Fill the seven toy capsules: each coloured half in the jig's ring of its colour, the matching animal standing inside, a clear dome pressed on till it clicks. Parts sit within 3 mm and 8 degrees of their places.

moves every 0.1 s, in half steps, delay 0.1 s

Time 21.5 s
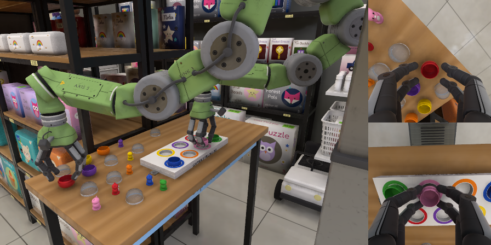C520 R517591456500600500438500421027t519479647i518522646m482521646r482479646e593527446 L416593404500600500400500493045t519530647i518469646m482470647r482531647e489531381

R503504500t500498500i500501500m500501500r500499500 Lt500495500i500505500m500505500r500495500
Rt500498500i500502500m500502500r500498500 Lt500495500i500505500m500505500r500495500
Rt500497500i500502500m500502500r500497500 L503498500t500495500m500505500r500495500
R504496499t500493500i500506500m500506500r500494500 Lt500495500i500504500m500505500r500495500
R502474503t500491500i500509500m500508500r500492500 Lt499500500i500505500m500501500r500495500
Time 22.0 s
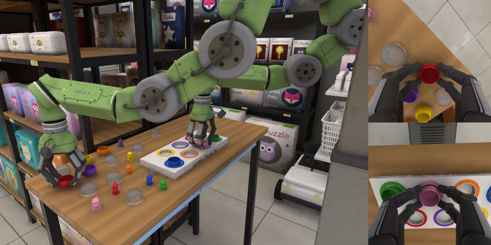C520 R517592456500600500438500421032t519476647i518524646m482524646r482476646e593527446 L415596404500600500400500493029t519522647i518477646m482477647r482523647e489532381

R503454513t500503500i500497500m500497500r500503500 L503494500t500499500i500501500m500501500r500499500
R506456546t500505499i500494499m500494499r500506499 L503472500500498500500t500496499i500505499m500507498r500494498
R509472582t500509498i500490498m500490498r500510498 L508448504500494500500t500494498i500506498m500509497r500493497
R512488600t500502500i500498500m500498500r500502500 L534440524500488500500e521500507
R514494606 L563448547500482500500r500494498e541510511
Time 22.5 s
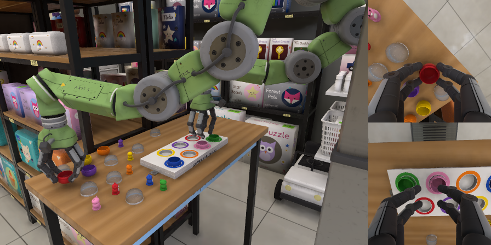C520 R517585465499600500438499421030t519477646i518523646m482523646r482478646e593525446 L416591404500600500400500491027t518521647i518478647m482478647r482521647e490531381

R515496607502500499500t500503500i500496500m500496500r500504500 L582470563500480500500m500507498
R517496606t499500500i500500501m500500501r500500501 L591488568499478498500
R521498605t500504499i500494499m500494499r500506499 L596500570500478497500
R525496603t500499501i500501501m500501501r500498501 L593500570502478499500
R528496600 L593500570502480499500
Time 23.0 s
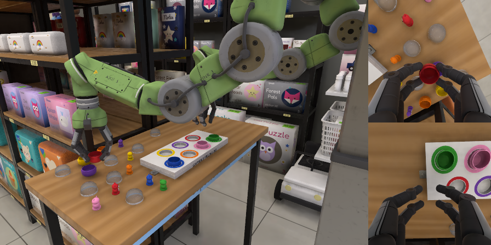C520 R521584493500600499438499421026t518479646i518521646m482520646r482480646e586523452 L436584419499600500404499473026t518520646i518478646m482478646r482521646e504534384

R532496599 L593500570500480497500
R538496597i500501500m500502500 L596502570500478497500
R542496596 L593502570502478499500
R548496594e489486544 L593500570502478499500e519500505
R552496592e491486547 L593498570502480499500
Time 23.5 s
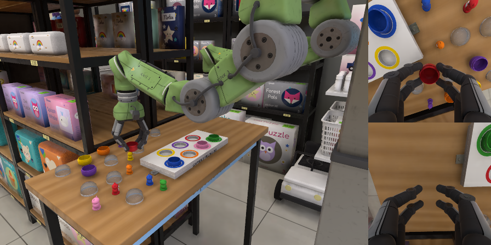C520 R530583520500600499438499421027t518478647i518521647m482521647r482479647e581522462 L459585438499600500411499455026t518520646i518478646m482478646r482521646e516534386

R556496588e495486549 L594500568502480499500e515500509
R558496584e498494527 L594502568500478497500e520494520
R555496574e500490546 L591500568500478497500e510496515
R547494563 L591498568502480499500
R535494544 L591500568502480499500
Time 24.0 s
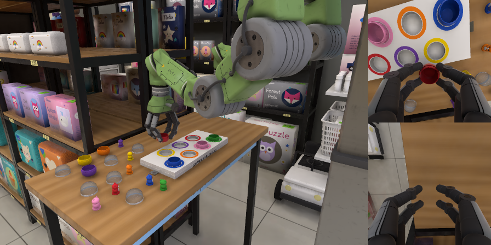C520 R545582543500600500438499421027t518478647i518521647m482522647r482478647e580518474 L484585456499600500421499438026t518520646i518478646m482478646r482521646e522534390

R524496527 L590500567502478499500
R513498513 L580502560502478499500
R507498505 L565508548502480499500
R503498500 L545514531502484499500
L526516517502490499500
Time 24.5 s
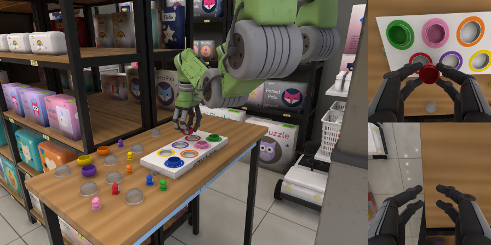C520 R550582551500600500438500421027t518478647i518521647m482522647r482478647e581517480 L506586474499600499436499423026t518520646i518478646m482478646r482521646e527531400

L513514507
L503508500502498499500
L500504497
hold
hold
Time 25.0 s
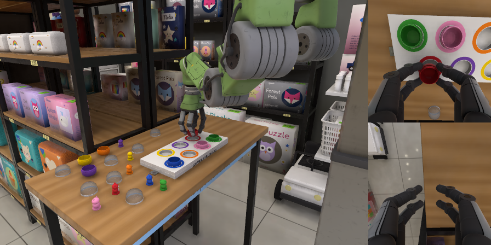C520 R550582551500600500438500421027t518478647i518521647m482522647r482478647e581517479 L509589476500600500439500421026t518520646i518478646m482478646r482521646e527531401

hold
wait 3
R499496496 L498500494
hold
hold
L500498497
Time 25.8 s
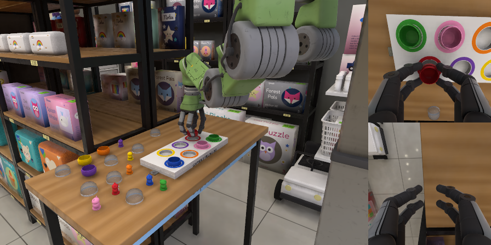C520 R550582551500600500438500421027t518478647i518521647m482522647r482478647e581517479 L509589475500600500439500421026t518520646i518478646m482478646r482521646e527531400

hold
L500500497
L502510496
L502520496t500497499i500505498m500505499r500496499
L502518496t500499500i500502500m500502500r500499500
L500510497t500501500i500499500m500499500r500501500
Lt500501500i500498500m500499500r500501500
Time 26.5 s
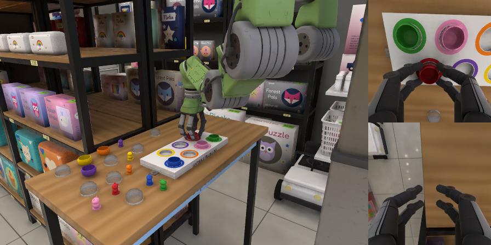C520 R550582551500600500438500421027t518478647i518521647m482522647r482478647e581517479 L509592475500600500439500421026t518521646i518478646m482478647r482522646e527532400

Lt500502500i500498500m500498500r500502500
Lt500502500i500497500m500497500r500502500
L500496497t500506500i500494500m500493500r500506500
L498474497t500509500i500492500m500491500r500509500
L489452493t500507500i500494500m500494500r500506500
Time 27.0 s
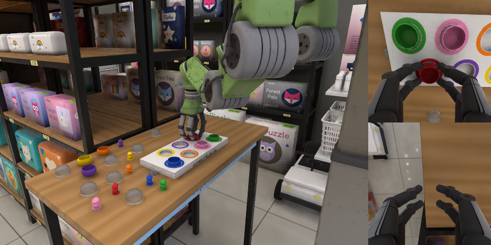C520 R550582551500600500438500421027t518478647i518521647m482522647r482478647e581517479 L509592475500600500439500421033t518524647i518475646m482475647r482525647e527532400

L458456479501500502500t500503500i500497500m500498500
L424474465
L405490457
R499498496 L403498457501500502500
L403500457
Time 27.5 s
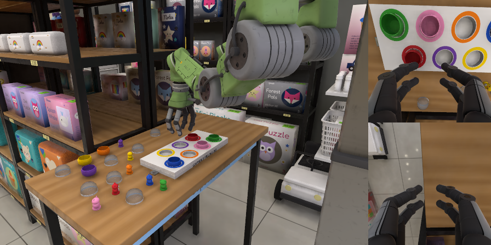C520 R550582551500600500438500421027t518478647i518521647m482522647r482478647e581517479 L495584469500600501439500421045t518531647i518469646m482469647r482531647e523531397

L405500457
L404500458500500503500
L405500457501500504500
L404500456
L403498457
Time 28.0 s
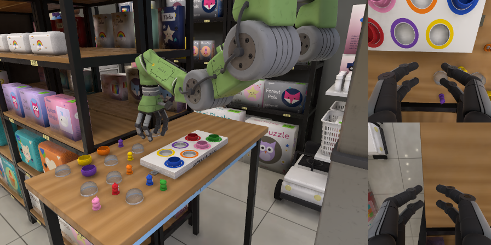C520 R550582550500600500438500421027t518478647i518521647m482522647r482478647e581517479 L470585458499600501438500421045t518531647i518469646m482469647r482531647e515531395

L405500457
L405498457502500503500
L405500457
L405498457
L405498457500500503500
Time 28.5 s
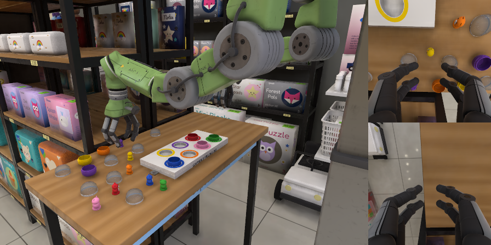C520 R550582550500600500438500421027t518478647i518521647m482522647r482478647e581517479 L444585448498600503438501421045t518531647i518469646m482469647r482531647e503529395

L407500459501500504500
L418504463
L428506467
L449506477
L469508486e480498500
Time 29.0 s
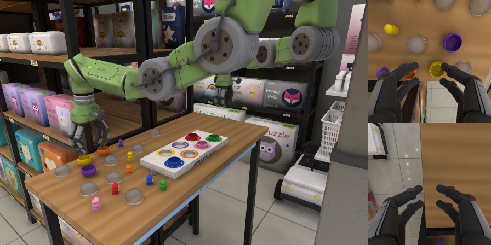C520 R550582550500600500438500421027t518478647i518521647m482522647r482478647e581517479 L419587437497600503438501421045t518531647i518469646m482469647r482531647e487522395

L487506493
L495504494501500502500
L498498497
hold
hold
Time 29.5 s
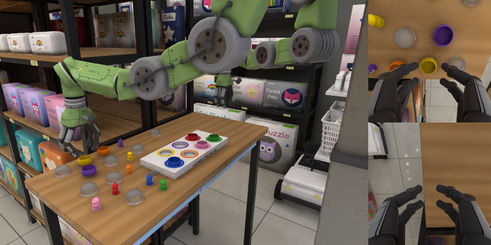C520 R550582550500600500438500421027t518478647i518521647m482522647r482478647e581518479 L416588436496600504438500421045t518531647i518469646m482469647r482531647e486523395

hold
hold
hold
L502498499
L503498500
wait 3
L506522498
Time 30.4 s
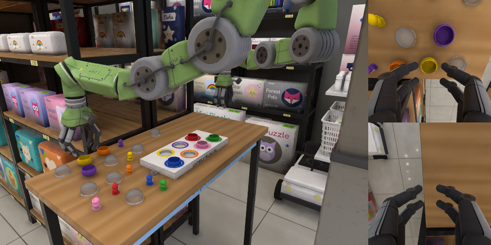C520 R550582550500600500438500421027t518478647i518521647m482522647r482478647e581518479 L416588436496600504438500421045t518531647i518469646m482469647r482531647e486523395

L508544501t500497500i500503500m500503500r500497500
L507544499t500495500i500505500m500505500r500495500
L502526499t500495500m500505500
L503514498t500495500i500505500m500505500r500495500
Lt500495500i500505500m500505500r500495500
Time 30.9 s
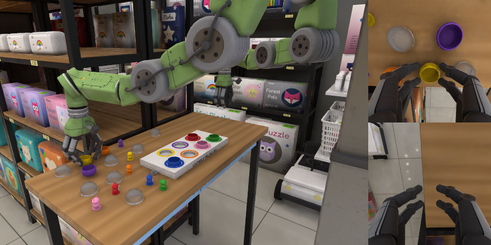C520 R550582550500600500438500421027t518478647i518521647m482522647r482478647e581518479 L417596436496600504438500421036t518526647i518474646m482474647r482526647e486525396

Lt500495500i500505500m500505500r500495500
Lt500495500i500505500m500505500r500495500
Lt500499500i500501500m500501500r500499500
L502494499t500496498i500505498m500505498r500495498
L502472499t500495498i500507498m500508498r500493498
L507448499
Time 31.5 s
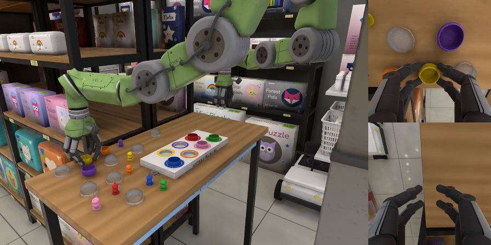C520 R550582550500600500438500421027t518478647i518521647m482522647r482478647e581518479 L417596436496600504438500421028t518521647i518477647m482477647r482523647e486525395

L538440503m500507498
L576448506499500498500m500506498
L600470508498500497500
L609488509498500497500
L613500511498500497500
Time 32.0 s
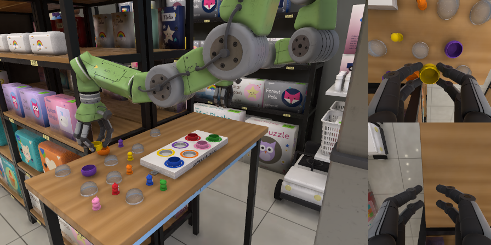C520 R550582550500600500438500421027t518478647i518521647m482522647r482478647e581518479 L430584438496600503438500421026t518521646i518479646m482479646r482522646e497528393

L611502512498500497500
L613502511
L613500511499500496500
L613500511498500494500
Re498498501 L610502510e548510477
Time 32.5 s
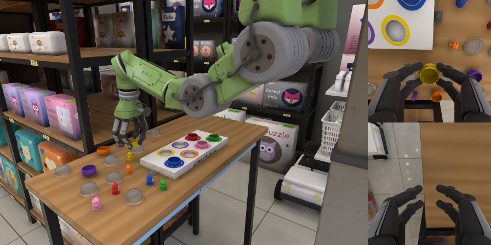C520 R550582550500600500438500421027t518478647i518521647m482522647r482478647e581518479 L459584441497600502439499421026t518521646i518479646m482478646r482522646e516533386

L601506509499500496500
L585512507499500496500
L558516506
L534520501
L514516499
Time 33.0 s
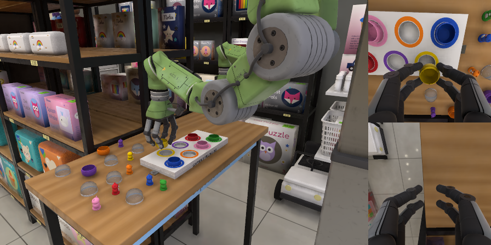C520 R550582550500600500438500421027t518478647i518521647m482522647r482478647e581517479 L482586443499600500439500421026t518521646i518479646m482478646r482522646e526535380

L506510498
L502504499
hold
hold
hold
hold
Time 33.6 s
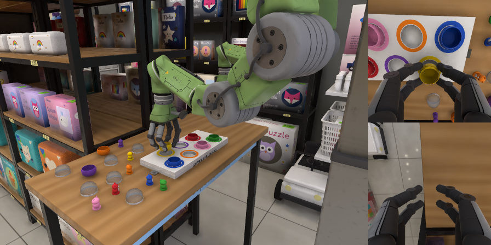C520 R550582550500600500438500421027t518478647i518521647m482522647r482478647e581517479 L484589444500600500439500421026t518521646i518479646m482478646r482522646e527535380

L502510496
L502522496t500497499i500504499m500504499r500495499
L502520496t500499500i500501500m500501500r500498500
L500510497t500501500i500499500m500499500r500501500
L502504499500500500500t500501500i500499500m500499500r500501500
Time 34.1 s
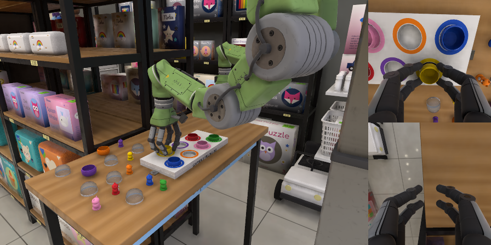C520 R550582550500600500438500421027t518478647i518521647m482522647r482478647e581517479 L484592443500600500439500421027t519521647i518478646m482478647r482522647e527536379

Lt500502500i500498500m500498500r500502500
Lt500502500i500498500m500498500r500503500
L500496497t500506500i500494500m500494500r500506500
L498474494t500507500i500493500m500492500r500509500
L488452491m500494500r500505500
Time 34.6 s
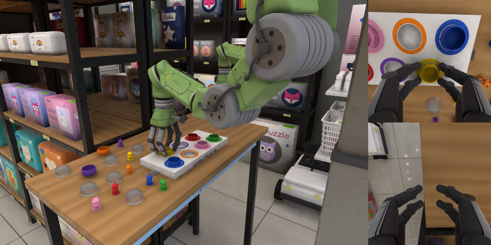C520 R550582550500600500438500421027t518478647i518521647m482522647r482478647e581517479 L484592443500600500438500421036t519526647i518474647m482474647r482527647e527536379

L453456479i500497500m500497500
L416476464
L396492455
L392498453
L391500451
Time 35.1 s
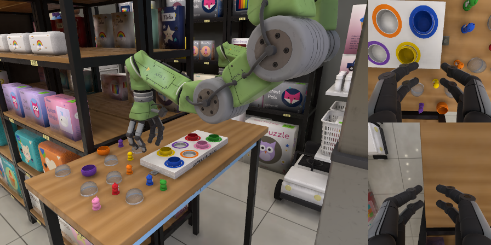C520 R550582550500600500438500421027t518478647i518521647m482522647r482478647e581517479 L467585436500600500439501421044t519530647i518470647m482469647r482531647e522534381

L391500451
L393502451
L395502453
L404502458
L419506465
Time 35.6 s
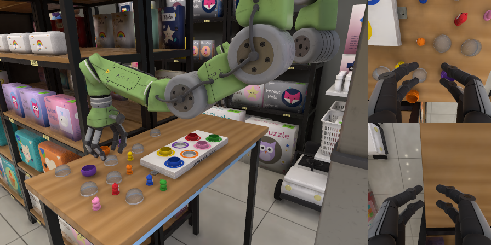C520 R550582550500600500438500421027t518478647i518521647m482522647r482478647e581517479 L438585424501600500439501421044t519530647i518470647m482469647r482531647e506532385

L442508474
L464510483
L483508491
L493504495
hold
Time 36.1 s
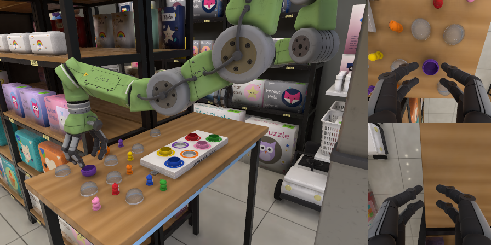C520 R550582550500600500438500421027t518478647i518521647m482522647r482478647e581517479 L427588419500600500439500421044t519530647i518470647m482469647r482531647e496529386

hold
hold
hold
L502500499
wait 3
L500522497
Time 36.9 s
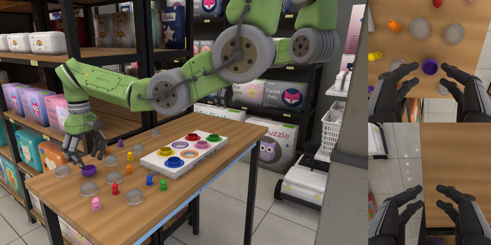C520 R550582550500600500438500421027t518478647i518521647m482522647r482478647e581517479 L426588419500600500439500421044t519530647i518470647m482469647r482531647e496530386

L501544494t500497500i500503500m500503500r500497500
L501544494t500495500i500505500m500505500r500495500
L502528499t500495500m500505500r500495500
L502512499t500495500i500505500m500505500r500495500
Lt500495500i500505500m500505500r500495500
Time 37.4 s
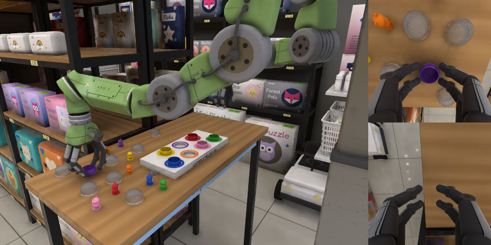C520 R550582550500600500438500421027t518478647i518521647m482522647r482478647e581517479 L426597419500600500439500421034t519525647i518474647m482474647r482526647e496532386

Lt500495500i500505500m500505500r500495500
Lt500495500i500505500m500505500r500495500
Lt500500499i500502500m500501500r500494500
L502494499t500497499i500504499m500505499r500495499
L502472499t500495498i500507497m500508497r500493497
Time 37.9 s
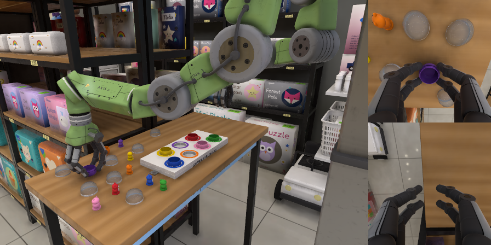C520 R550582550500600500438500421027t518478647i518521647m482522647r482478647e581517479 L426596419500600500439500421028t519522647i518478647m482476647r482522647e496532386

L510448503t500495499i500506498r500495498
L535442518t500496499m500506498r500496498
Re498498501 L567450537i500504499e538504506
L588470548r500495498
L598488553i500505499m500506499r500494499
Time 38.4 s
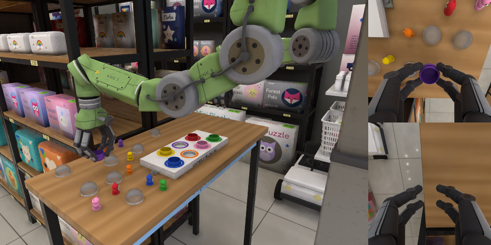C520 R550582550500600500438500421027t518478647i518521647m482522647r482478647e581517479 L435585424499600500439500421026t519521646i518479646m482478646r482522646e501531386

L600500556t500495498m500506498r500493498
L600502556
L600502556i500506498m500507498r500494498
L600500556
L600500556
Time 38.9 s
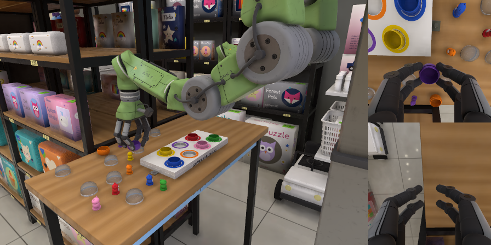C520 R550582550500600500438500421027t518478647i518521647m482522647r482478647e581517479 L461584439499600500439499421025t519520646i518479646m482478646r482521646e515533385

L600500556
L600500556
L598500553
L588506548
L575510540
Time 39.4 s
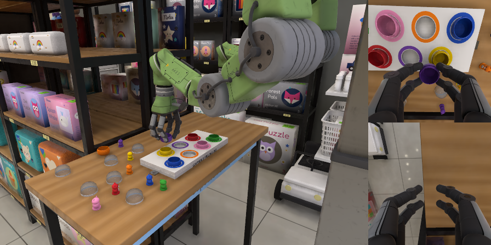C520 R550582550500600500438500421027t518478647i518521647m482522647r482478647e581517479 L487584454499600500439499421025t519520646i518479646m482478646r482521646e524532386

L549514527
L528518513
L514516505
L506508501
L502502499
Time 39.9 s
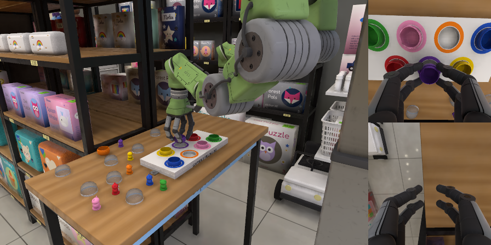C520 R550582550500600500438500421027t518478647i518521647m482522647r482478647e581517479 L497588459500600500439499421025t519520646i518479646m482478646r482521646e526533388

hold
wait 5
L499500496
Lt499497499
hold
hold
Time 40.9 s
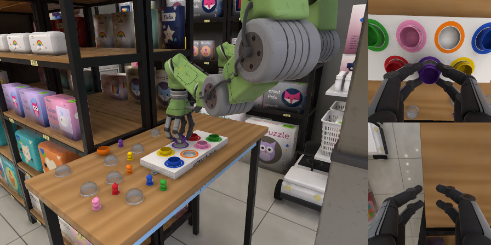C520 R550582550500600500438500421027t518478647i518521647m482522647r482478647e581517479 L497589459500600500439500421025t519520646i518479646m482478646r482521646e526533388

L500512497
L500522497i500504499m500505499r500496499
L502520496t500499500i500501500m500502500r500498500
L500510497t500501500i500499500m500499500r500501500
Li500499500m500499500r500501500
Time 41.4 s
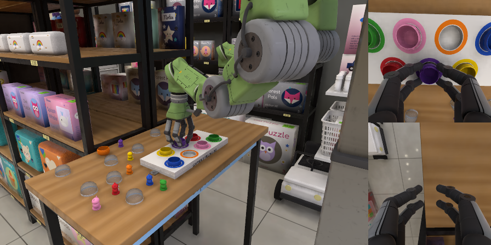C520 R550582550500600500438500421027t518478647i518521647m482522647r482478647e581517479 L497592459500600500439500421026t518521646i518479646m482477647r482521646e526534388

Lt500502500i500498500m500498500r500502500
Lt500502500i500497500m500497500r500502500
L500496497t500506500i500494500m500493500r500506500
L498474497t500507500i500491500m500491500r500509500
L488452497i500494500m500494500r500507500
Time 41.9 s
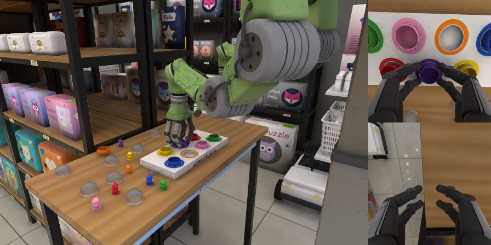C520 R550582550500600500438500421027t518478647i518521647m482522647r482478647e581517479 L497593459500600500439500421033t518525646i518475646m482474646r482524647e526534388

L452456494501500502500m500498500r500503500
L417476491501500502500
L396492490501500502500m500501500
L390498490502500503500
L390500490
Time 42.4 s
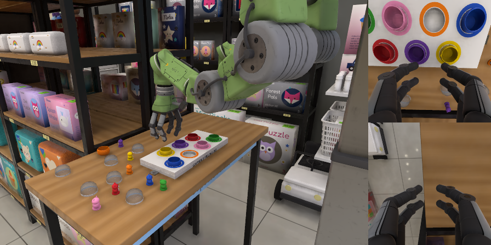C520 R550582550500600500438500421027t518478647i518521647m482522647r482478647e581517479 L482585458499600501439500421045t518530646i518469646m482469647r482531647e521531391

L391500491501500504500
L393500490502500506500
L393500490
L393500490504500505500
L393500490
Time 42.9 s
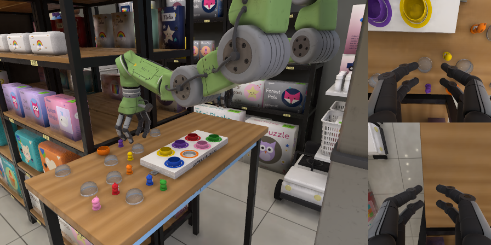C520 R550582550500600500438500421027t518478647i518521647m482522647r482478647e581517479 L450585456497600503439500421045t518530646i518469646m482469647r482531647e503527399

L404502491504500505500
L418504493
L442508494
L465510494501500504500
L482508496
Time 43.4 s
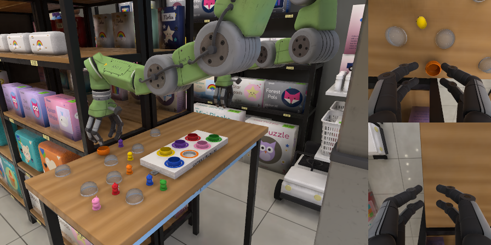C520 R550582550500600500438500421027t518478647i518521647m482522647r482478647e581517479 L429587454496600504439501421045t518530646i518469646m482469647r482531647e492522402

L493504498
L497500500
hold
hold
hold
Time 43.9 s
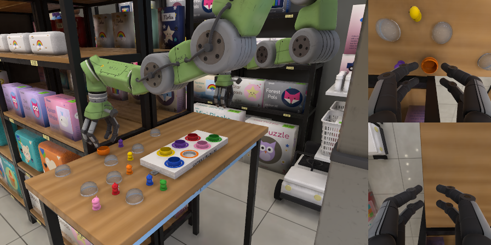C520 R550582550500600500438500421027t518478647i518521647m482522647r482478647e581517479 L426588454494600504439500421045t518530646i518469646m482469647r482531647e491522403

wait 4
L503498498
hold
hold
hold
L502522496
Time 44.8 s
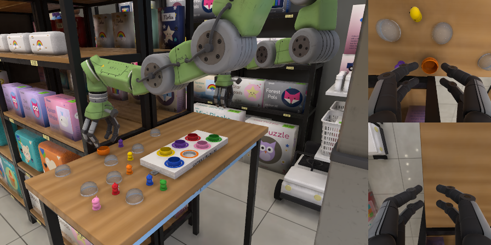C520 R550582550500600500438500421027t518478647i518521647m482522647r482478647e581517479 L427588454494600504439500421045t518530646i518469646m482469647r482531647e491522403

L505546493t500498500i500502500m500503500r500497500
L505544493t500496500i500505500m500505500r500495500
L502528496t500495500m500505500r500495500
L502512499t500496500i500505500m500505500r500495500
Lt500496500i500505500m500505500r500495500
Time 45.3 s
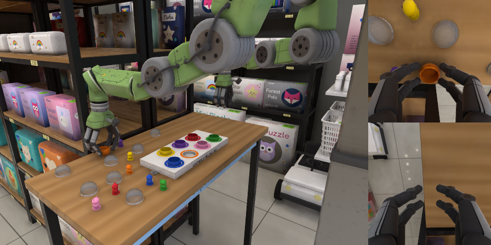C520 R550582550500600500438500421027t518478647i518521647m482522647r482478647e581517479 L427597454494600504439500421036t518526646i518473646m482474647r482526647e491524403

Lt500496500m500505500r500495500
Lt500496500i500504500m500505500r500495500
Lt500496500i500505500m500501500r500498500
L500494497t500499499i500503499m500503499r500497499
L500472497t500496499i500507498m500508498r500493498
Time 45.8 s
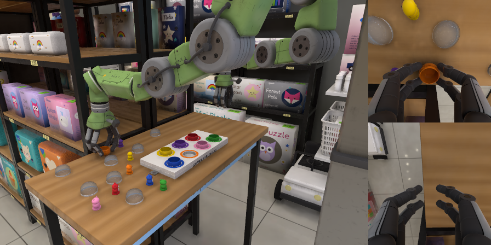C520 R550582550500600500438500421027t518478647i518521647m482522647r482478647e581517479 L427597454494600504439500421028t518522647i518477647m482477647r482522647e491524403

L508448497t500497499i500505498m500507498r500494498
L539440492499500498500i500504499m500505499r500495499
L573448486r500495498
L598470482498500497500i500504499m500505498r500494498
L606490480t500496499i500505499m500506498
